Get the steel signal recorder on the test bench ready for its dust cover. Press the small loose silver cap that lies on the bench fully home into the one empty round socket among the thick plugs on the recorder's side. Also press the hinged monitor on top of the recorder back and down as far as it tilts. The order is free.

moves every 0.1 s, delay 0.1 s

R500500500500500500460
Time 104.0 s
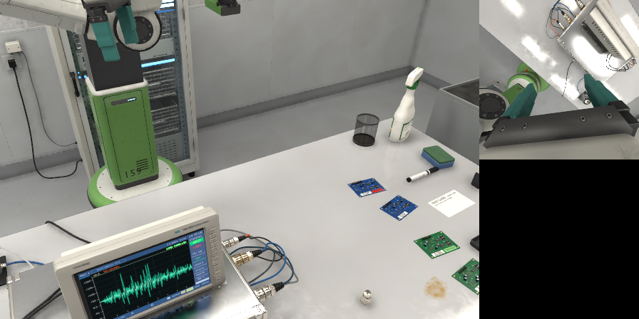C535 R441577447514599495484498401094e357548465

R501501495499503498460
R503503486497507495460
R504506474495511493500
R506510463494514491461
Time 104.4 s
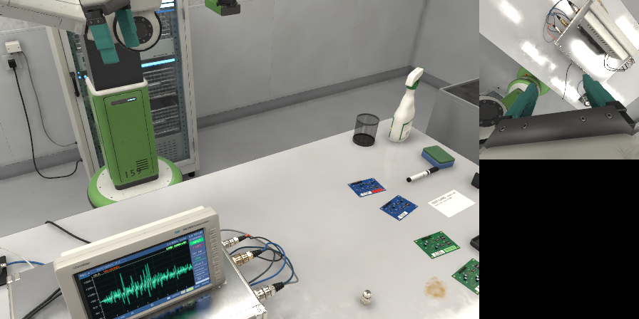C535 R442578443518598492478496403085e356549465

R507513456493515491500
R507515451493515491500
R507516449493515490500
R507517449493516490500
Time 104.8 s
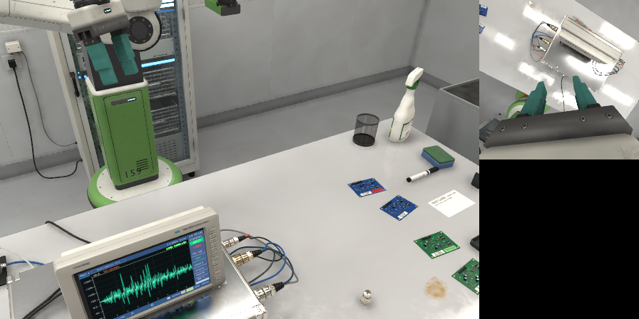C535 R444584424527594478457491410050e355554464

R508519451493516490500
R508522452492515490500
R508526454492515491500
R508529457493515491500
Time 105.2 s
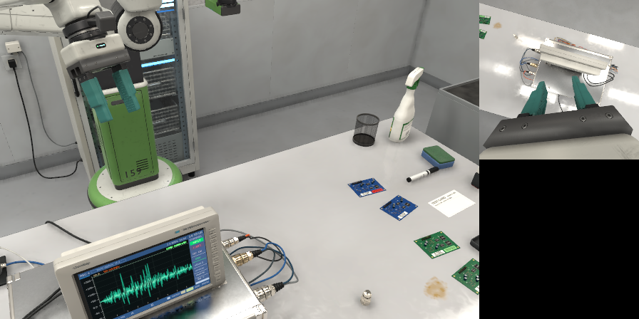C535 R447593404533587463437491423050e355562459

R509532460493515490500
R509535462493516490500
R509535466493516490500
R508533470493515490500
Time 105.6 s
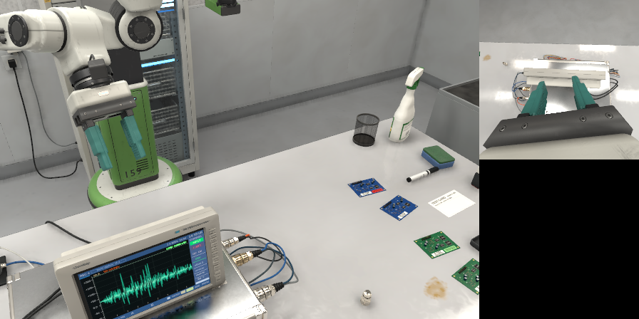C535 R451607387534578447420494440050e357572454

R506527477493514491500
R505519485494512493500
R503510492496508495500
R501504497498504498500
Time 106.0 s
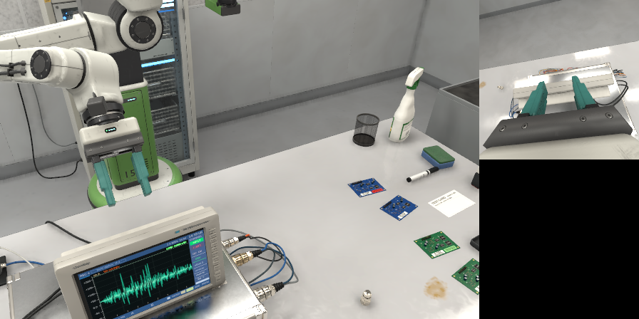C535 R453617378532569435410499456050e359583450

hold
hold
R500501499
R503505495
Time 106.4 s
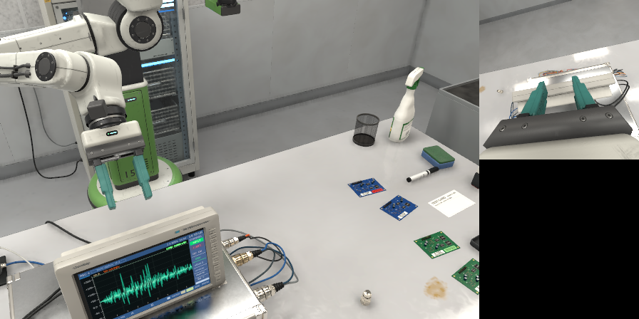C535 R453617378531568434409500458050e359585449

R507510489500499500500
R510515483
R512520479500499500500
R512524479500498500500
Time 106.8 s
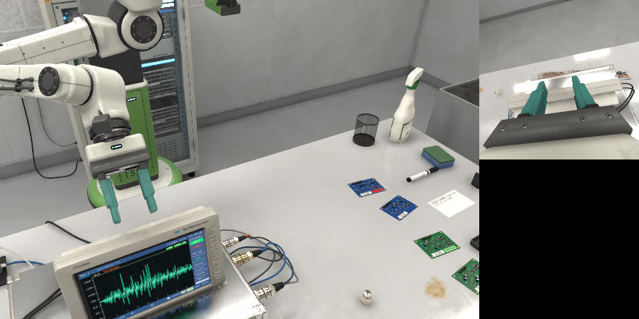C535 R456622372532568434410500457050e361587446

R511525481e512512488
R507524488
R503521496500499500500
R497514504
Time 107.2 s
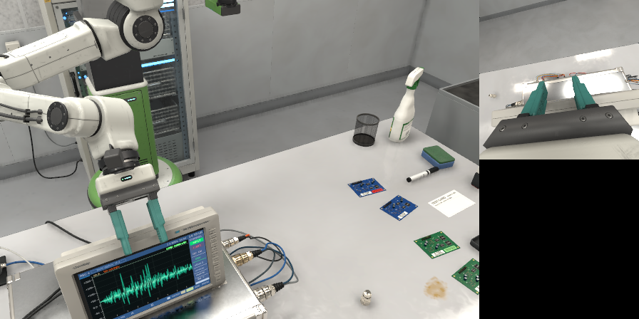C535 R460633366533568435411500455050e366593441

R495507509
R493503514
R491503517
R490504519
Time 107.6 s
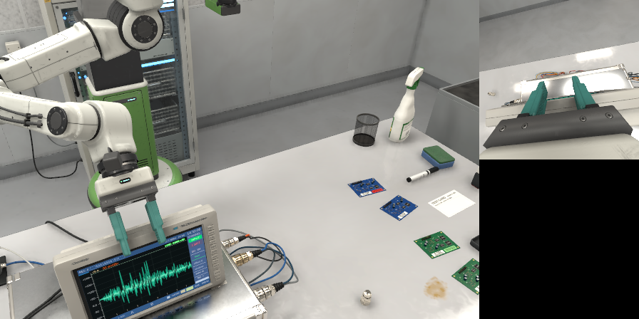C535 R458635369534568434411500455050e365596444

R491505519
R491506518
R491506517
R492507516
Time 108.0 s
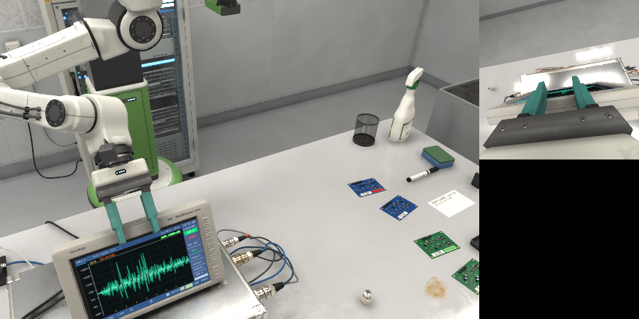C535 R455635376533568434411500455050e361596450

R493507514
R495506511
R496505508
hold
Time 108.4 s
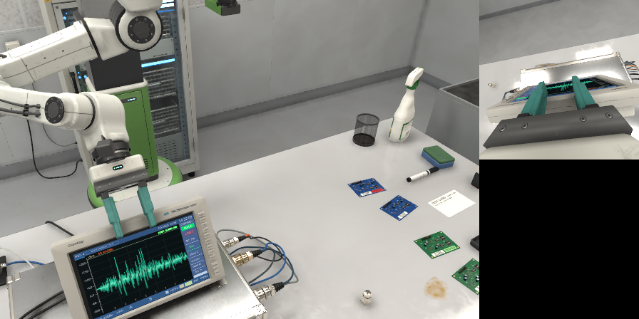C535 R452637380533568435411500455050e358598454

R499504503
R499503502
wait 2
R499503502
R498504504
